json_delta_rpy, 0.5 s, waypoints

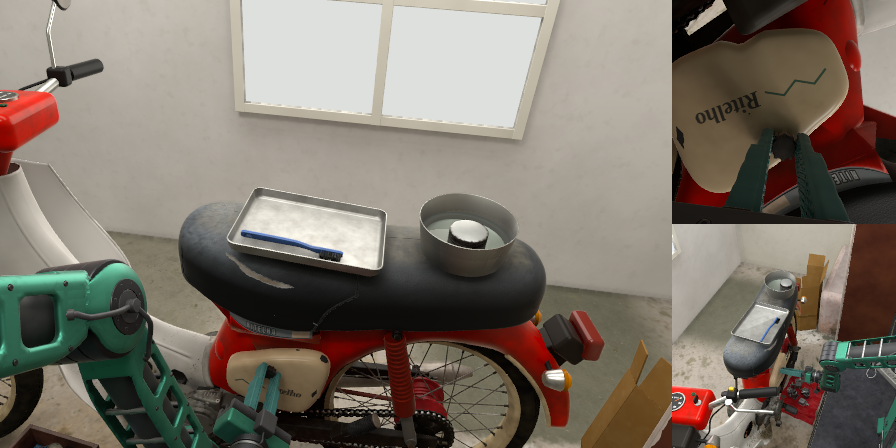R 902 -289 332, 100 -2 -9, 7 77 63, 24. Camera 237 -408 1106, 85 1 -53, 4 -100 6

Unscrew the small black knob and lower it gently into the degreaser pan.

{"arm": {"position": {"x": -4.0, "y": -2.5, "z": 0.0}, "rotation": {"roll": -51.4, "pitch": 3.4, "yaw": 2.6}, "grip": 0.00}}
